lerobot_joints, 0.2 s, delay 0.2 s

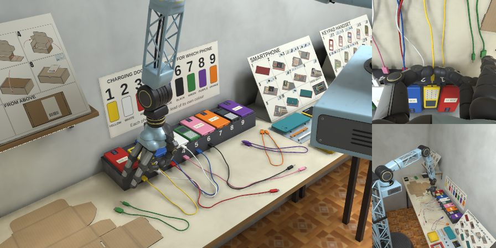R joints 0 68 0 96 8 12 -79, 732 16 76, 8 3 -100, 31 95 6, 0, tips 0 -12 158, 30 114 166, 0 7 160, -30 111 167. Torso joints 793. Base. Camera 17 808 822, 52 -71 -48, -83 -55 -8
{"j1.pos": -0.4, "j2.pos": 67.7, "j3.pos": 0.3, "j4.pos": 95.8, "j5.pos": 7.8, "j6.pos": 12.1, "j7.pos": -79.2, "grip.pos": 0, "thumb_x.pos": 0.0, "thumb_y.pos": -12.5, "thumb_z.pos": 158.0, "index_x.pos": 30.3, "index_y.pos": 114.2, "index_z.pos": 165.7, "middle_x.pos": 0.0, "middle_y.pos": 7.3, "middle_z.pos": 160.5, "ring_x.pos": -30.3, "ring_y.pos": 111.5, "ring_z.pos": 167.0, "t1.pos": 792.5, "forward.pos": 0.0, "left.pos": 0.0, "turn_left.pos": 0.0}

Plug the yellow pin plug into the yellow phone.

{"j1.pos": -0.2, "j2.pos": 68.0, "j3.pos": 0.2, "j4.pos": 94.4, "j5.pos": 7.6, "j6.pos": 13.3, "j7.pos": -79.1, "grip.pos": 0, "thumb_x.pos": 0.0, "thumb_y.pos": -9.5, "thumb_z.pos": 156.7, "index_x.pos": 30.3, "index_y.pos": 114.7, "index_z.pos": 164.4, "middle_x.pos": 0.0, "middle_y.pos": 1.4, "middle_z.pos": 157.4, "ring_x.pos": -30.3, "ring_y.pos": 111.3, "ring_z.pos": 167.0, "t1.pos": 792.5, "forward.pos": 0.0, "left.pos": 0.0, "turn_left.pos": 0.0}
